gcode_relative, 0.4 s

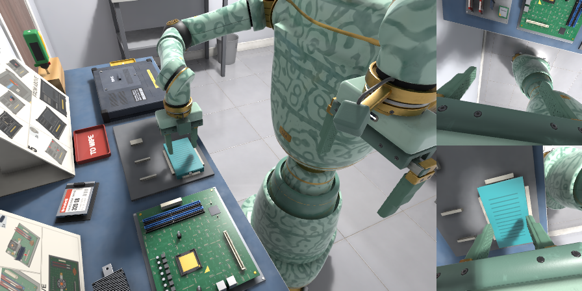R 460 -59 61, 0 0 -100, -100 0 0, 58. L 324 340 304, 0 0 -100, 0 -100 0, 110. Base. Camera 602 496 588, -30 -67 -68, -92 40 2

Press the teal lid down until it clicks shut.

T1 G91 G1 X-31.7 Y-0.4 Z56.7 A-0.4 B-0.1 C0.0 S110.0
